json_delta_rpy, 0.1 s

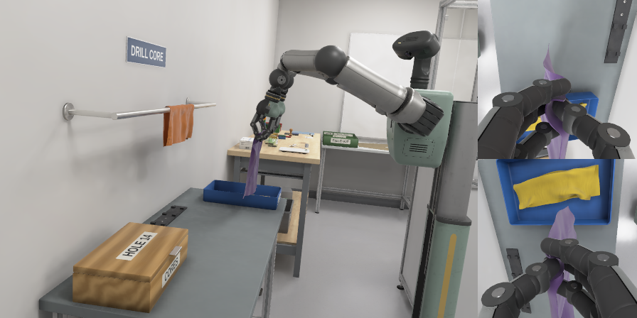R 636 -116 346, 26 1 -96, -96 -5 -26, 0, tips 0 -7 145, 23 -6 143, 0 9 150, -23 -3 144. L 627 97 344, 25 1 -97, 97 3 25, 0, tips 0 4 145, 23 3 144, 0 -11 149, -23 6 144. Base. Camera 330 1702 534, 22 -96 -17, -97 -24 7

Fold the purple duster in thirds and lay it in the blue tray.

{}
